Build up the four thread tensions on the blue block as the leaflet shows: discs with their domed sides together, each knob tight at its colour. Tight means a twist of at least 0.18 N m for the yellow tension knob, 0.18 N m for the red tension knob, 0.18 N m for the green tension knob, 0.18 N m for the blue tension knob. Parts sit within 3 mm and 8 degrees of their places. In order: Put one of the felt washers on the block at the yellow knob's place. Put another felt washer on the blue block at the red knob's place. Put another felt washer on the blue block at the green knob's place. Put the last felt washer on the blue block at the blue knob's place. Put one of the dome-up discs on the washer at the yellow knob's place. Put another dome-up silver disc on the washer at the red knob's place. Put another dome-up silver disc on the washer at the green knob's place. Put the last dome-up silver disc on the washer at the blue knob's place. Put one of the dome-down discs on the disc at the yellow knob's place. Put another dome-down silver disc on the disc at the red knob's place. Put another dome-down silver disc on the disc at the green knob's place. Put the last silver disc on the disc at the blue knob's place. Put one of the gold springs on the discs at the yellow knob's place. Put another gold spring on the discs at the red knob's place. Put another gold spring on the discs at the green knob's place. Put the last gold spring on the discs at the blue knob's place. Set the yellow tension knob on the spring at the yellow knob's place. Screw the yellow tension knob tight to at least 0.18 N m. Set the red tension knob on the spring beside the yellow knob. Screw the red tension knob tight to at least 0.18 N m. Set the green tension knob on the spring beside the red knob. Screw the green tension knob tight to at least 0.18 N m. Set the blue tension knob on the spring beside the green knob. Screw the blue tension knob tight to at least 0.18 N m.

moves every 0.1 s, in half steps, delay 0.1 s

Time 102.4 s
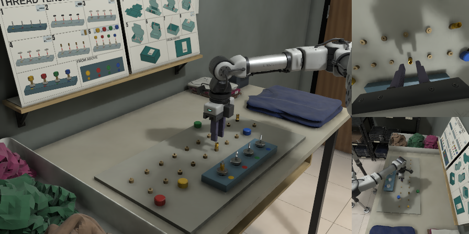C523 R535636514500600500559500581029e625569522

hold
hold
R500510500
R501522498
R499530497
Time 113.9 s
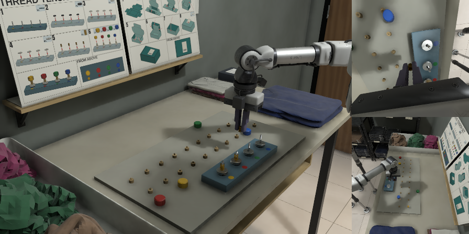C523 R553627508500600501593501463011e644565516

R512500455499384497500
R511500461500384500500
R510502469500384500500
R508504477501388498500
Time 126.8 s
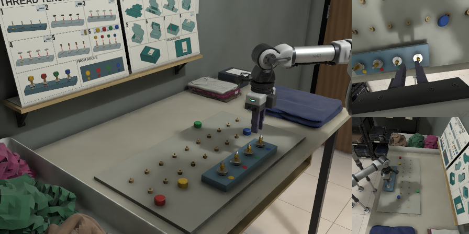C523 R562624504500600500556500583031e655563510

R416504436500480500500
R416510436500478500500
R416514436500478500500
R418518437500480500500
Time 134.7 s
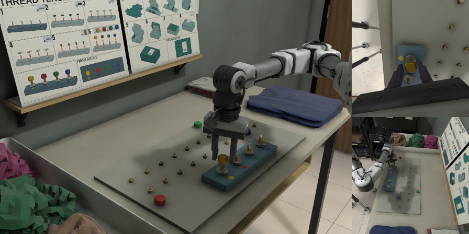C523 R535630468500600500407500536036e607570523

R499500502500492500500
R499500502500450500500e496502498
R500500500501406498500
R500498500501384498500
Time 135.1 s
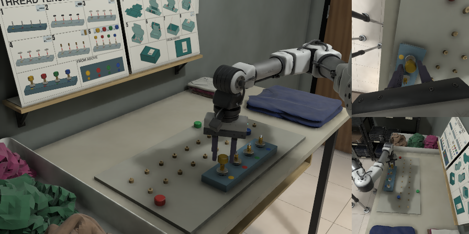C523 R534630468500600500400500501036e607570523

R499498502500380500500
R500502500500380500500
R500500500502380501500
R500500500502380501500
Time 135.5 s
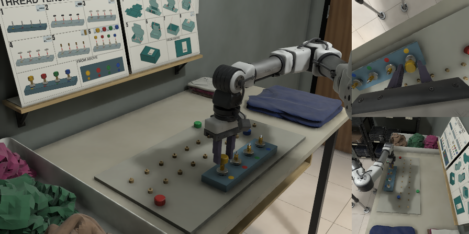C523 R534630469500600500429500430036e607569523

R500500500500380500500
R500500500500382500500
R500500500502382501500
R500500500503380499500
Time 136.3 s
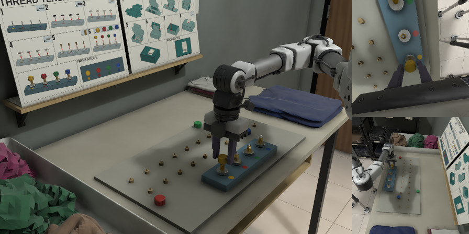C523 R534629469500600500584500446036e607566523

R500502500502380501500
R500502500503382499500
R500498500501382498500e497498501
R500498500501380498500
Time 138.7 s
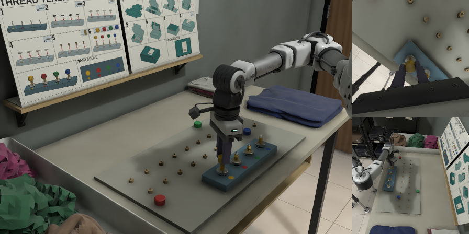C523 R534629469500600500475500597027e607564523

R500500500499620502500
R500500500499620502500
R500500500497620501500e504508500
R501500498497620501500
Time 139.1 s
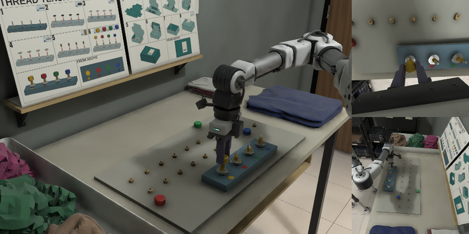C523 R534629469500600500568500574027e606563523

R501500498497620501500
R501500498499618502500e504504502
R501500498499618502500
R500500500498620504500
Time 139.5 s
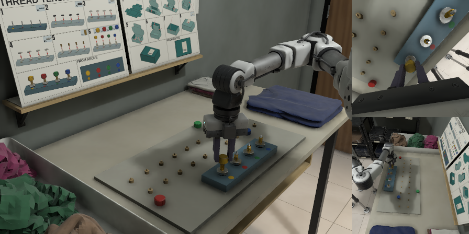C523 R534629469501600501600499494027e606564523

R500500500498620504500
R500500500499620502500
R500500500499620502500e503506499
R500500500499620502500
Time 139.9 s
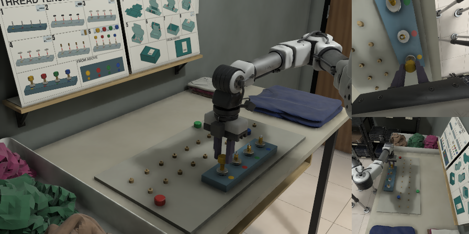C523 R534629469501600500558500418027e606564523

R500500500499620502500e502506501
R500500500499620502500
R500500500499620502500
R500500500500620500500
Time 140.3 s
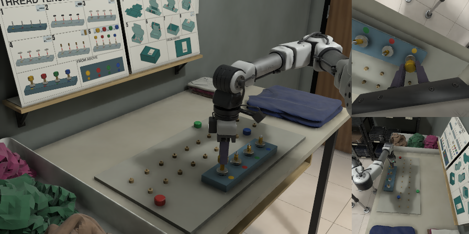C523 R534630469500600500472500404027e607564523

R500500500500620500500
R500500500499620502500
R500500500497620501500e504510500
R500500500497620501500
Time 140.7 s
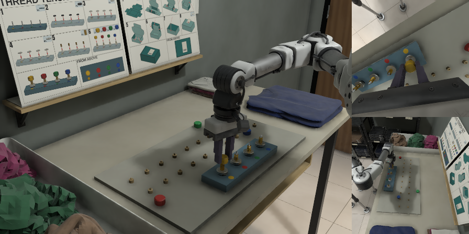C523 R534630469500600500408501462027e606564523

R500500500499620502500
R500500500499610502510
R500500500499570502500
R500500500499526502500
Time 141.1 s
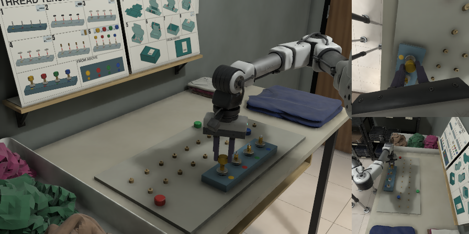C523 R534630469501600500405501531027e606564523

hold
hold
hold
R500500500500492500500
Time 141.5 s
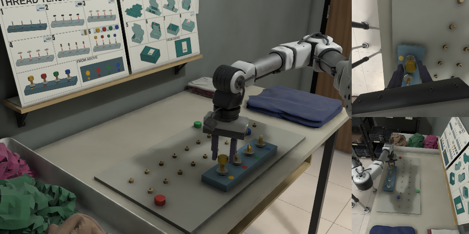C523 R534630469500600500407500536037e607565523

R500500500500450500500e498506499
R500500500500406500500
R500502500502384501500
R500502500502380501500
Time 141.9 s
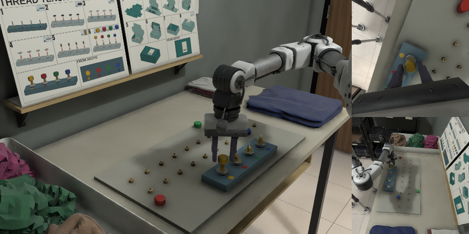C523 R534630469500600500402500478037e607565523

R500500500503380499500e500502500
R500498500501382498500
R500498500501380498500
R499498502500380500500
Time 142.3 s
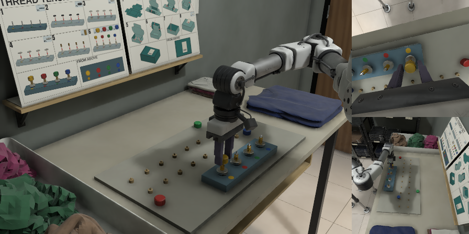C523 R534630469500600500456500410037e606565523

R500502500500380500500
R500502500500382500500
R500500500502380501500
R500500500502380501500
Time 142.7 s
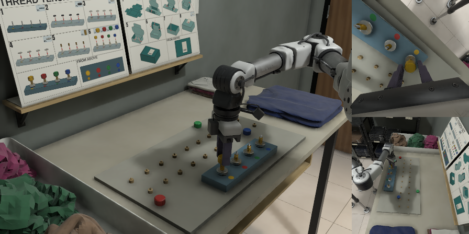C523 R534630469500600500542500409037e607564523

R500500500500380500500
R500500500501380498500
R500500500501382498500
R500500500500382500500
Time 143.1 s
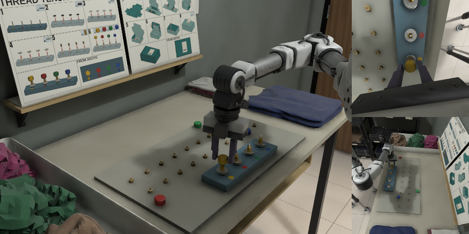C523 R534630469500600500597500476037e607564523

R500500500500380500500
R500500500502380501500
R500500500502380501500
R500500500501380498500
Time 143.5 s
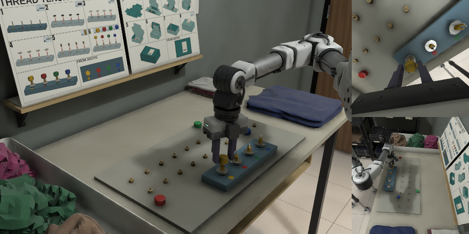C523 R534630469500600500579500561037e607564523

R500500500501380498500
R500500500502380501500
R500500500502382501500
R500500500501390498482
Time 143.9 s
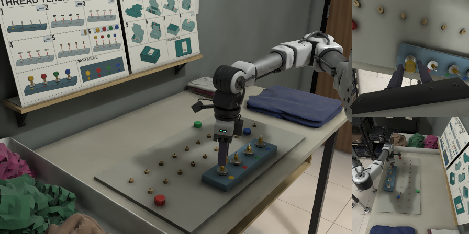C523 R534630469500600500503500600037e607564523

R500500500501430498500
R500500500500474500500
hold
hold
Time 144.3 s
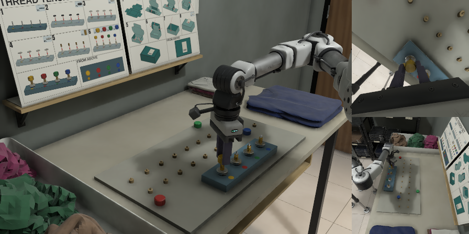C523 R534630469500600500471500596027e607563523

hold
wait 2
R500500500500550500490
R500500500500600500500
R500500500499618502500
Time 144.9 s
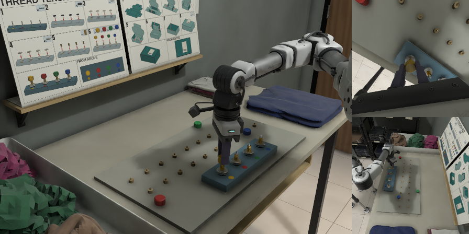C523 R534630469500600500508500600026e607563523

R500500500499618502500
R500500500497620501500
R500500500497620501500e503502499
R500500500497620501500
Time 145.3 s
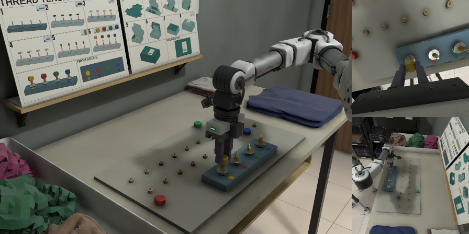C523 R534630469500600501575499566026e606561523

R500500500499620502500
R500500500499620502500e504502502
R500500500498620504500
R500500500498620504500
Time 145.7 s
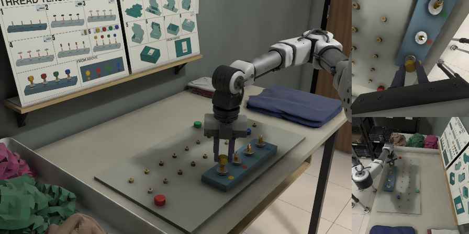C523 R534630469501600500596499471026e606561523

R500500500499618502500
R500500500499618502500
R500500500499620502500
R500500500500620500500
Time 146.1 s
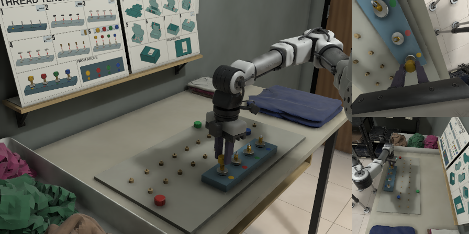C523 R534630469500600500538500408026e607560523

R500500500500620500500e498496499
R500500500500620500500
R500500500499620502500
R500500500499620502500e500500500
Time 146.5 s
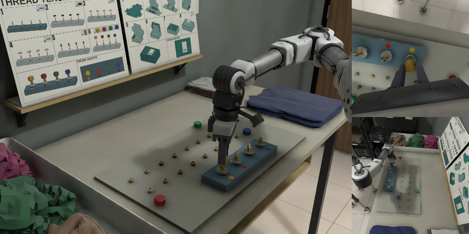C523 R534630469500600500462500408026e606559523

R500500500497620501500
R501500498497620501500
R501500498497620501500
R501500498499620502500
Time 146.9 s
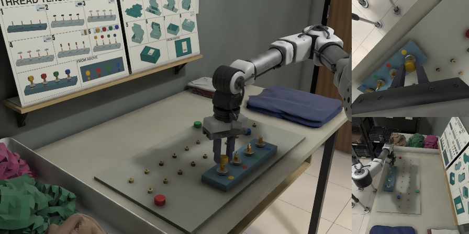C523 R534630469501600500401501483026e606558522

R500500500499610502510
R500500500499570502500
R500500500499526502500
hold
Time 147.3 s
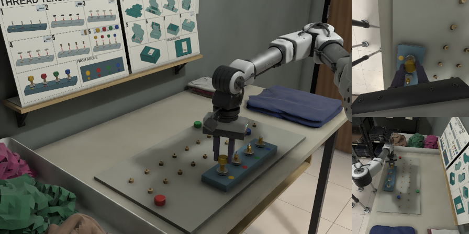C523 R534630469501600500407501536026e606556522

hold
hold
R500500500500492500500
R500500500500450500500
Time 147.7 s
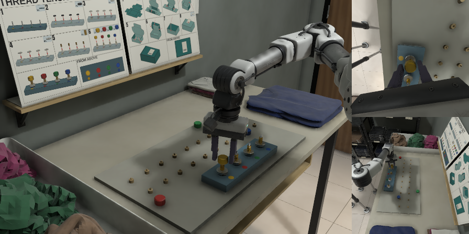C523 R534630469500600500406500535036e606556522

R500500500500406500500e502512501
R500500500500386500500
R500500500502380501500
R498500499502380501500
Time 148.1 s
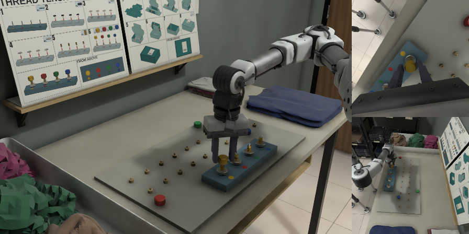C523 R534630469500600500410500457036e607558523

R498500499500380500500
R500500500501380498500
R500500500502380501500
R500500500502380501500e502510501
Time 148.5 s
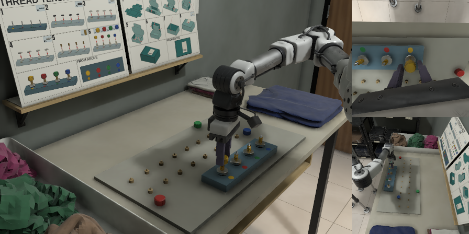C523 R534630469500600500477500403036e606559523

R500500500500382500500
R500500500501382498500
R500500500503380499500
R500500500502380501500
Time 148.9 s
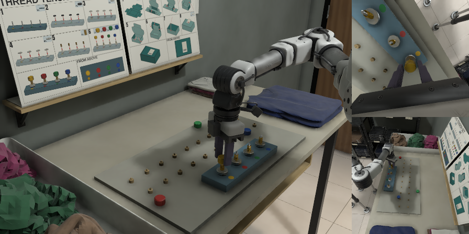C523 R534630469500600500552500414036e606560523

R500500500500380500500e504512502
R500500500501380498500
R500500500501380498500
R500500500500382500500
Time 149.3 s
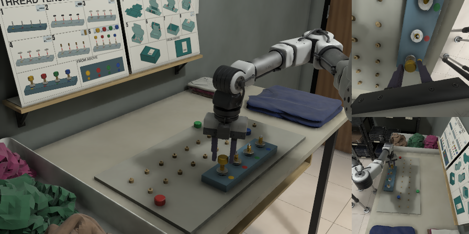C523 R534630469500600500600500498036e606561523

R500500500500382500500
R500500500502380501500
R500500500503380499500e499510502
R500500500501380498500
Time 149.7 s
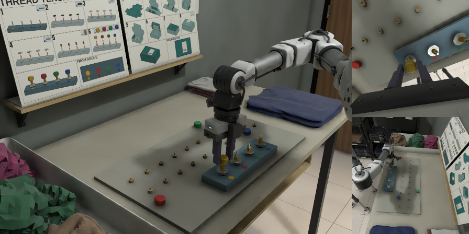C523 R534630469500600500572500569036e607562523

R500500500501380498500
R500500500502380501500
R500500500502388501482
R502500501500430500500
